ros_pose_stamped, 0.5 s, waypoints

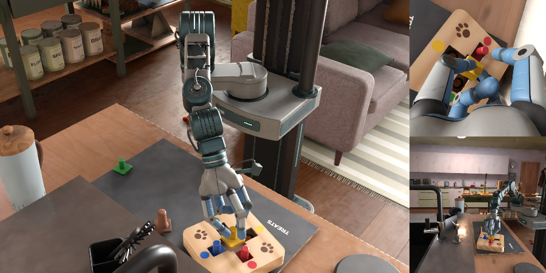R 577 329 879, 22 50 -84, 91 -40 0, 13, tips 0 -18 157, 48 0 158, 0 14 159, 23 0 98. Camera 1205 759 1712, -62 -51 -59, -64 77 0
pose: {position: {x: 0.5773, y: 0.3290, z: 0.8791}, orientation: {x: -0.803, y: -0.523, z: -0.241, w: 0.156}}
gripper: {position: 0.0129}
thumb: {thumb_x: 0.0000, thumb_y: -0.0177, thumb_z: 0.1574}
index: {index_x: 0.0478, index_y: 0.0000, index_z: 0.1577}
middle: {middle_x: 0.0000, middle_y: 0.0142, middle_z: 0.1590}
ring: {ring_x: 0.0235, ring_y: 0.0000, ring_z: 0.0983}

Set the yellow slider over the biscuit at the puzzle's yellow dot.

pose: {position: {x: 0.5735, y: 0.3308, z: 0.8695}, orientation: {x: -0.812, y: -0.507, z: -0.263, w: 0.120}}
gripper: {position: 0.0000}
thumb: {thumb_x: 0.0000, thumb_y: -0.0090, thumb_z: 0.1534}
index: {index_x: 0.0476, index_y: 0.0000, index_z: 0.1576}
middle: {middle_x: 0.0000, middle_y: 0.0014, middle_z: 0.1523}
ring: {ring_x: 0.0234, ring_y: 0.0000, ring_z: 0.0987}
